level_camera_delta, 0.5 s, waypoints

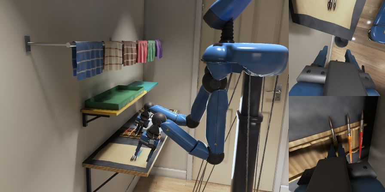R -37 683 1796, -36 93 12, -89 -37 27, 11. L -1 605 1251, -36 93 9, 90 37 -23, 59. Base. Camera 1468, 0 22 98, 100 -2 0

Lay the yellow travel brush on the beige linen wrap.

R501489501500500500496 L500500500 B500500500
